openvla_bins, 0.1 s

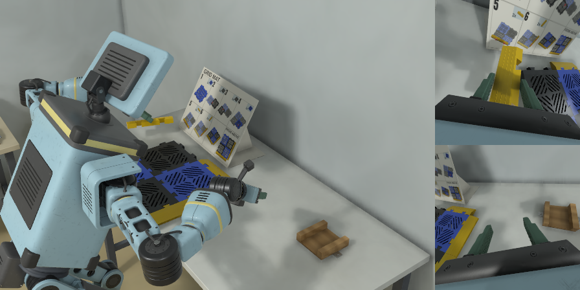R 112 149 1679, 44 12 89, 85 25 -46, 66. L -297 -117 2312, 76 54 36, 23 29 -93, 54. Base. Camera 1978, -3 -86 -51

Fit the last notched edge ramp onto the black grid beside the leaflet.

128 128 128 128 128 128 153 140 128 120 128 140 136 111 128 128 128
